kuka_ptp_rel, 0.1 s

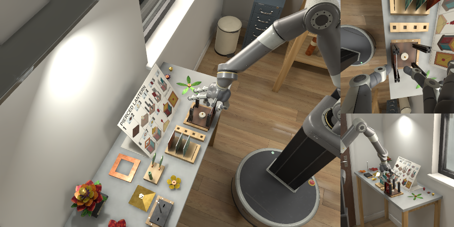R joints 90 38 27 112 -44 34 24, 261 -496 1027, 4 -12 -99, 31 -94 13, 31, tips 0 -28 176, 30 124 157, 0 26 178, -30 121 161. Torso joints 929. Base. Camera 937 -63 2154, -36 -41 -84, -72 69 -3

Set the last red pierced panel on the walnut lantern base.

PTP_REL {A1 -3.06, A2 -0.60, A3 -1.91, A4 0.27, A5 0.97, A6 -0.12, A7 6.24}
GRIP(31.7)
SET_ring({ring_x 0.0, ring_y -1.2, ring_z 1.0})
